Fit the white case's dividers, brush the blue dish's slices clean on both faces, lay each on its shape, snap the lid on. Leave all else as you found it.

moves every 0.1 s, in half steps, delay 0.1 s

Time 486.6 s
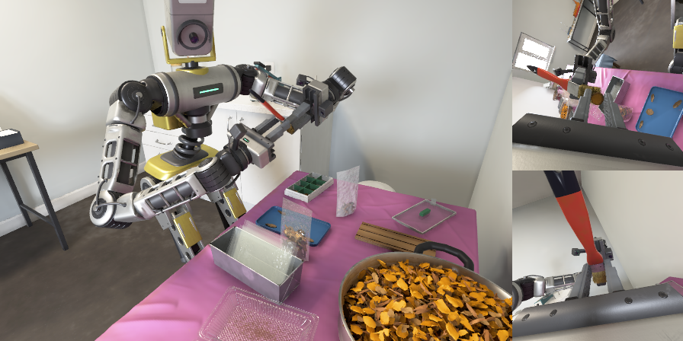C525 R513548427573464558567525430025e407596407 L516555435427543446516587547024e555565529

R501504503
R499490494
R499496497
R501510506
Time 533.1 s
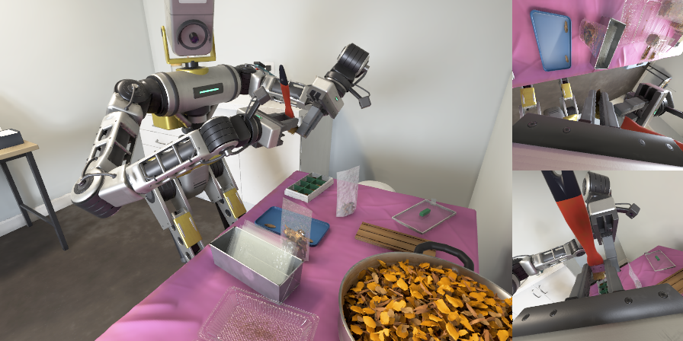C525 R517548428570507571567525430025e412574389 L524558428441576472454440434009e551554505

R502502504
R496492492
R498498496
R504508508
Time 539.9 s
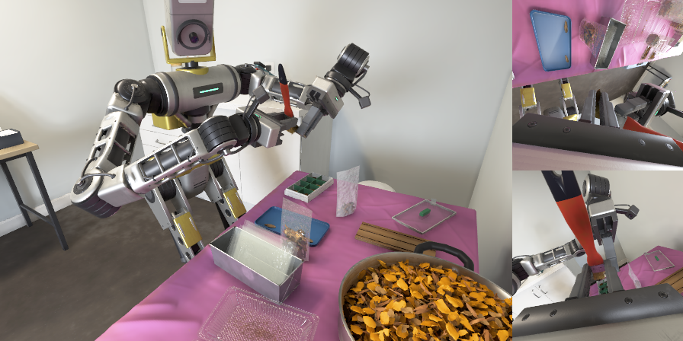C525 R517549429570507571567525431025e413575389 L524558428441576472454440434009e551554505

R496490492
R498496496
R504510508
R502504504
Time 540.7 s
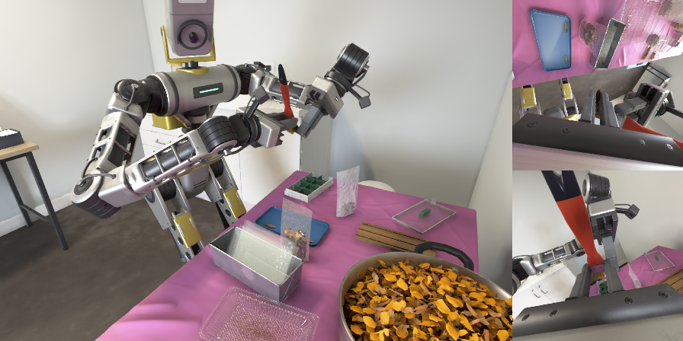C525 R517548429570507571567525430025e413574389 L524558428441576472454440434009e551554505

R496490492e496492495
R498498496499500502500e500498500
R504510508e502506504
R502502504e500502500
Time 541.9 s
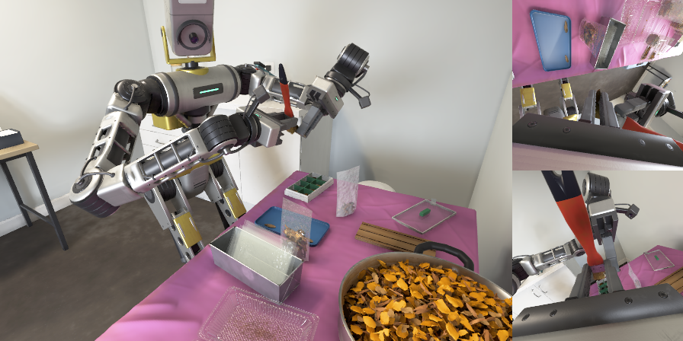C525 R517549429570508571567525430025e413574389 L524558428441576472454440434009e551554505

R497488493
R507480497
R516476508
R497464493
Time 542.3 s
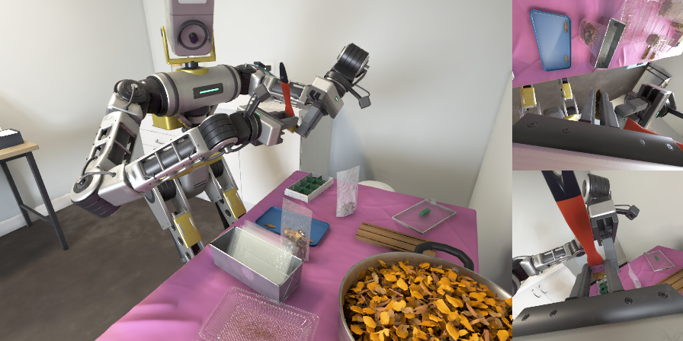C525 R518546429570508571567526430025e415572388 L524558428441576472454440434009e551554505

R473454472
R475468476
R493490493
L502500501
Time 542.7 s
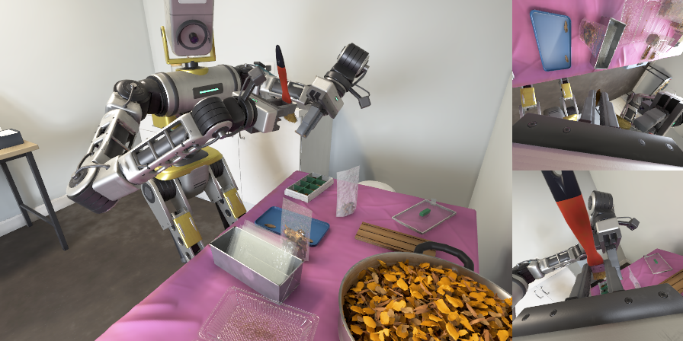C525 R515539425570508571567525430025e413569386 L523558428441576472454440434009e551554505

R500500500
hold
hold
hold
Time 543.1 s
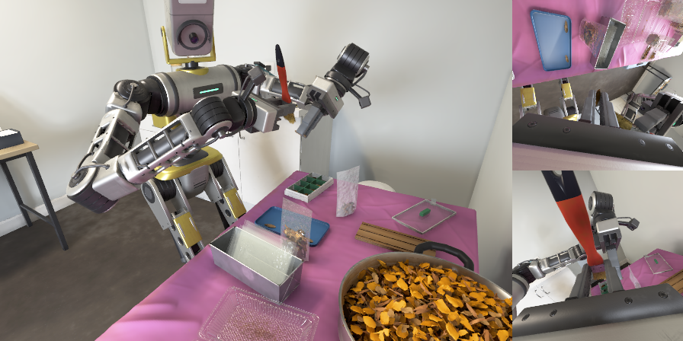C525 R515539425570508571567525430025e413569386 L524558428441576472454440434009e551554505

hold
hold
hold
R495504497508504491500 L500500500492496509500
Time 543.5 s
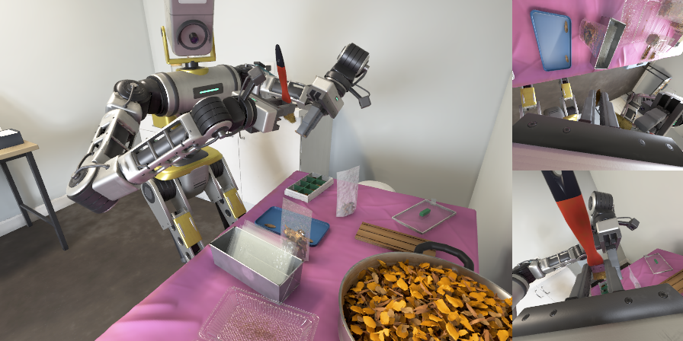C525 R515539425570508571567525430025e413569386 L524558428441576472454440434009e551554505

R490508493518506480500 L500500500483492518500
R488510492521508478500e471550529 L500500500480492520500
R490510493520508480500e475550531 L500498500480492520500
R487510494519508479500e480554537 L500500500480492520500
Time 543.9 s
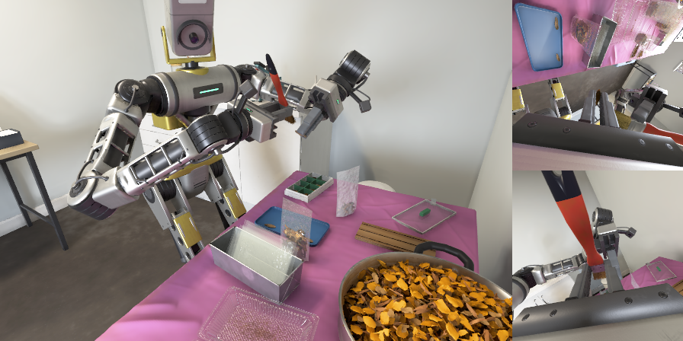C525 R513541424574490567567526430025e407579392 L524558428435564460466427440009e551562512

R488510492521506478500e486558543 L500500500481494521500
R488510492521506478500 L500500500481494521500
R490514493518508480500 L500500500481492518500
R497530505510506488500 L500500500488496511500
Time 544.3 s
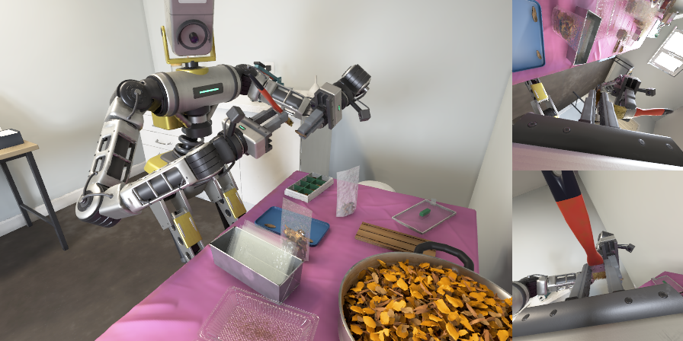C525 R510543422574468560567525430025e405592402 L524558428428546448481415451009e549572517

R505546518
R515536517
R522516514
R523502513
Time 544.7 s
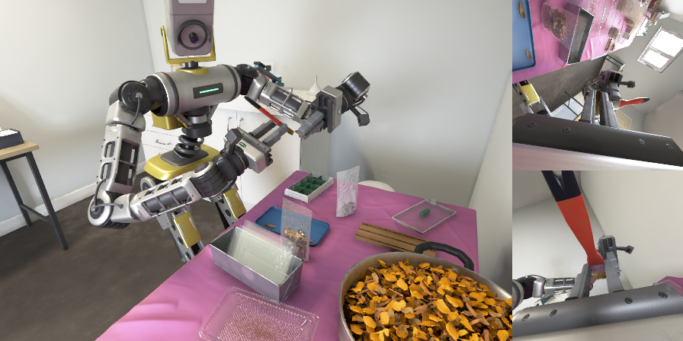C525 R512550425573464557567525430025e407597408 L524558428427542446484413453009e549572518

R517496514
R511498512
R508502510
R501494498
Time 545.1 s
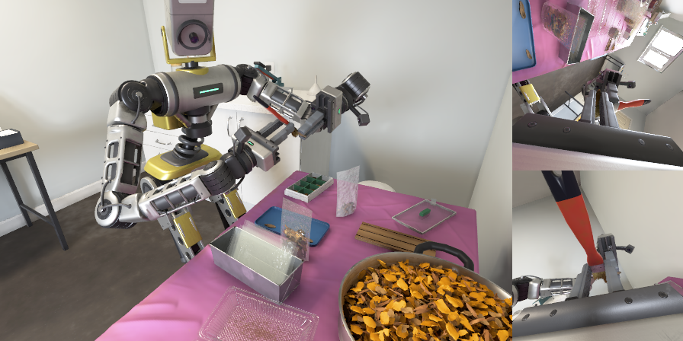C525 R516550428573464557567525430025e409597408 L524558428428542446484413453009e549572518

R497484491
R499496497
R503514507
R501504503
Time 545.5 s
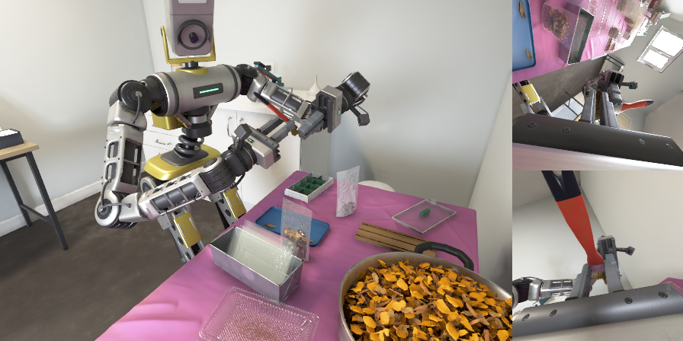C525 R516549427574464557567525430025e410597408 L524558428428542446484413453009e549572518

R497488493e497490486
R499496497e497492491
R503512507
R501504503
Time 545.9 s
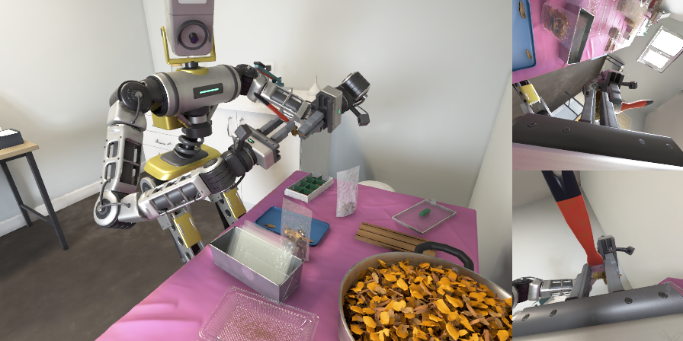C525 R516549427574464557567525430025e409596407 L524558428428542446484413453009e549572518

R497488493
R498496499
R503512507
R501502503
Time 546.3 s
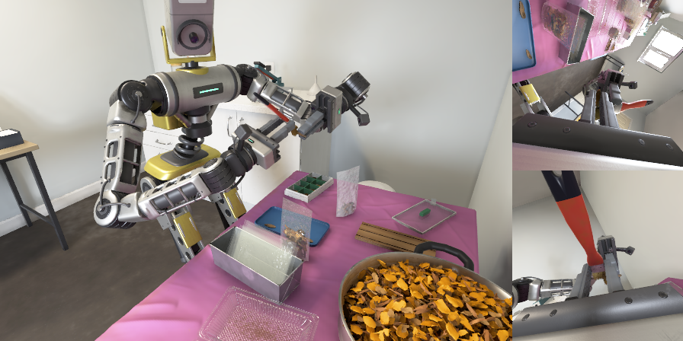C525 R516550428574464557567525430025e409597408 L524558428428542446484413453009e549572518

R497488493
R499496497
R503512507
R501504503
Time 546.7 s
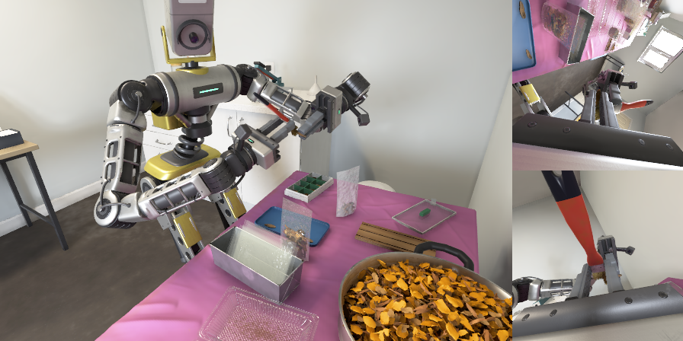C525 R516550427574464557567525430025e409597408 L524558428428542446484413453009e549572518

R497488493
R499496497
R503512507
R501504503
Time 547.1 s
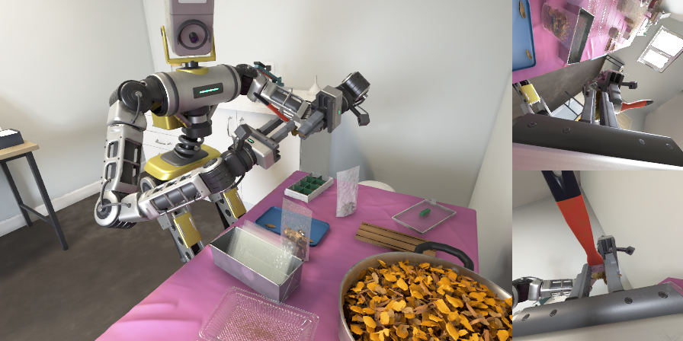C525 R516550427574464557567525430025e409597408 L524558428428542446484413453009e549572518

R497488493
R499496497
R504512508
R501504503
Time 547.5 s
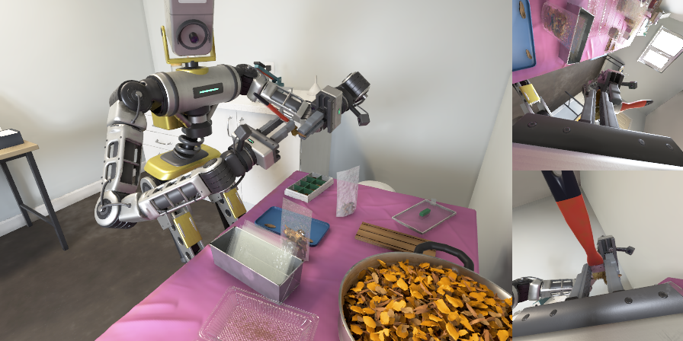C525 R516550427574464557567525430025e410597408 L524558428428542446484413453009e549572518

R497486493
R499496497
R503512507
R501504503e498498496
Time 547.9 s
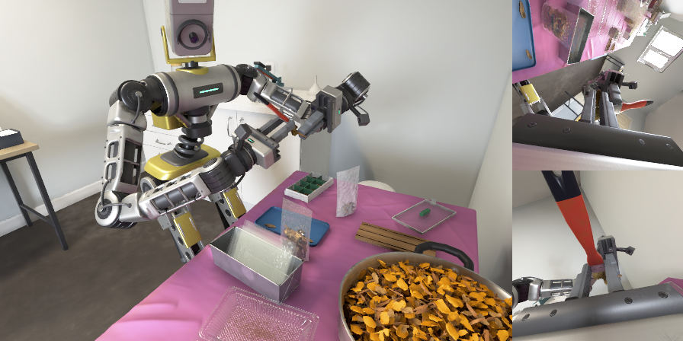C525 R516550427574464557567525430025e410597408 L524558428428542446484413453009e549572518

R497488493
R499496497
R503512507
R501504503
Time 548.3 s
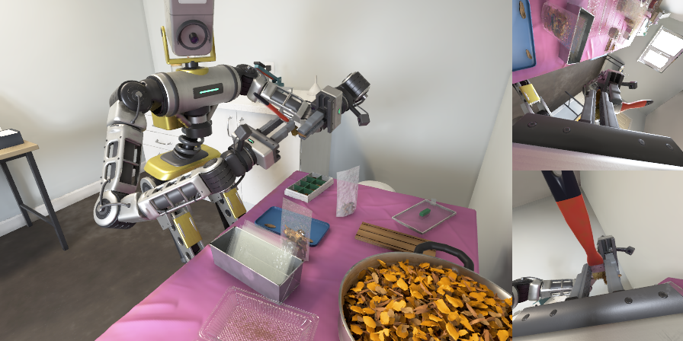C525 R516550427574464557567525430025e409597407 L524558428428542446484413453009e549572518

R497488493
R499496497
R503512507
R501504503
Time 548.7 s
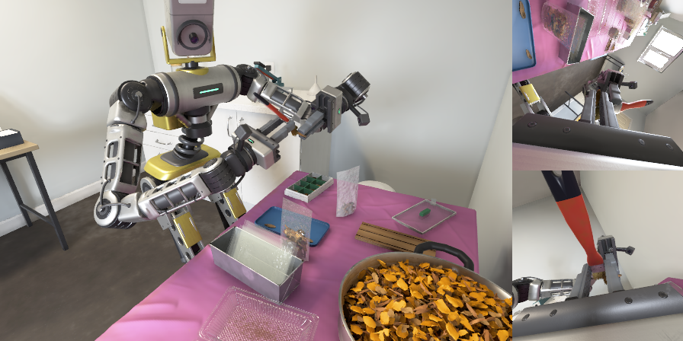C525 R516550427574464557567525430025e409597408 L524558428428542446484413453009e549572518

R497488493
R499496497
R503512507
R501502503
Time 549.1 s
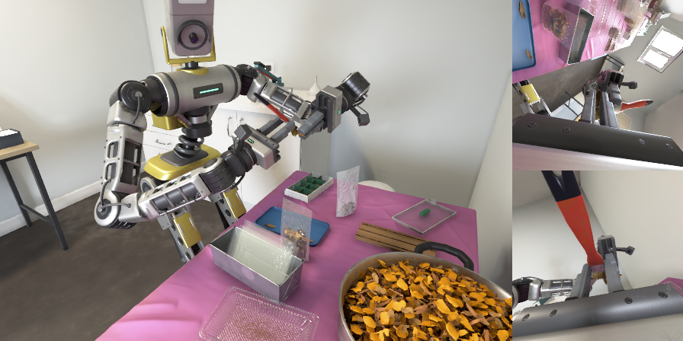C525 R516550427574464557567525430025e409597408 L524558428428542446484413453009e549572518

R497486493
R499496497
R504514508
R501504503
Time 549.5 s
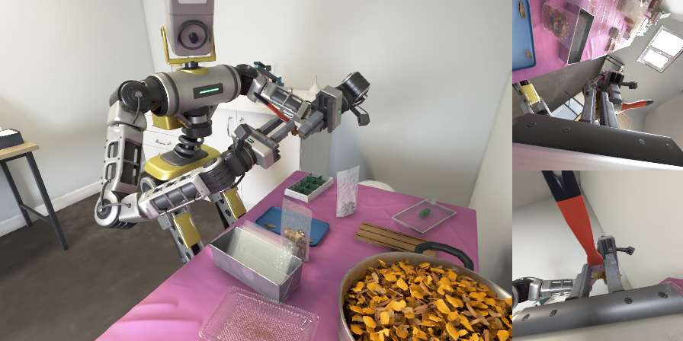C525 R516550427574464557567525430025e410597408 L524558428428542446484413453009e549572518

R497486493
R499496497
R503512507
R501504503
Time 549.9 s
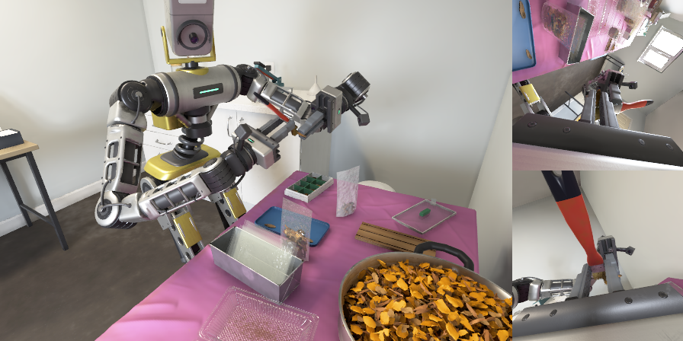C525 R516550427574464557567525430025e410597408 L524558428428542446484413453009e549572518

R497488493e498488489
R499496497
R503512507
R501504503 L500500500
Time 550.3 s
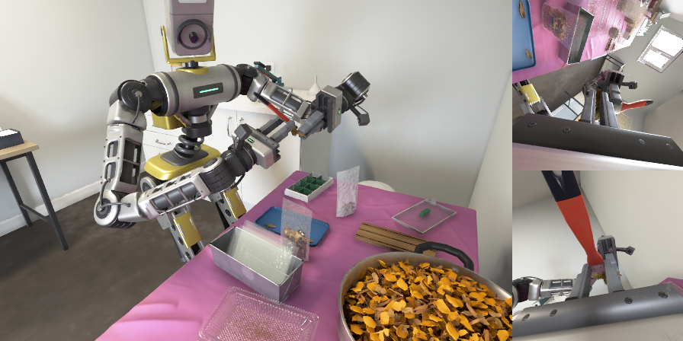C525 R516550427574464557567525430025e409597408 L524558428428542446484413453009e549572518

R496488492
R485498486
R479512484
R475486479
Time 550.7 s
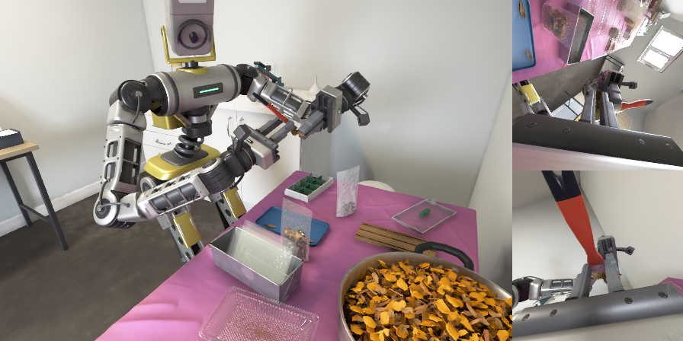C525 R514550426574464557567525430025e407596408 L524558428428542446484413453009e549572518

R478452476
R485460486
hold
hold
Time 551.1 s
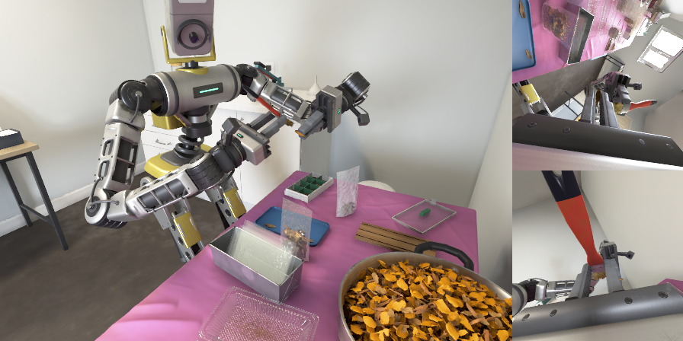C525 R510543422574464557567525430025e405593404 L524558428428542446484413453009e549572518

hold
hold
hold
hold
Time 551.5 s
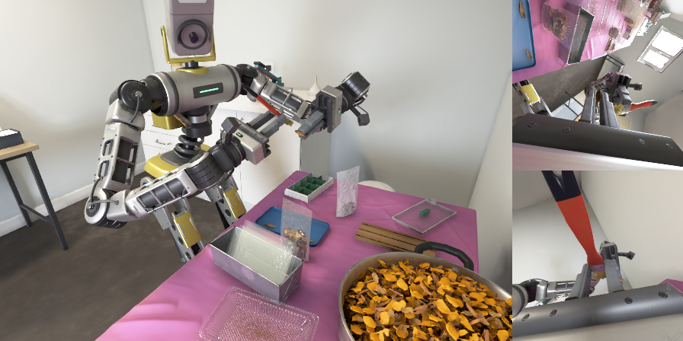C525 R510543422574464557567525430025e405594404 L524558428428542446484413453009e549572518

hold
hold
hold
hold
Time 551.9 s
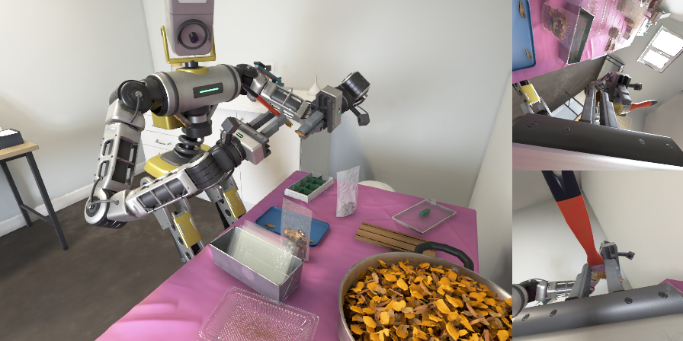C525 R510544422574464557567525430025e405594404 L524558428428542446484413453009e549572518

hold
R498488492 L501510510509496501500
R495476485498498503500 L502522525520492499500
R490466479486494515500e490442446 L507540548535484497500
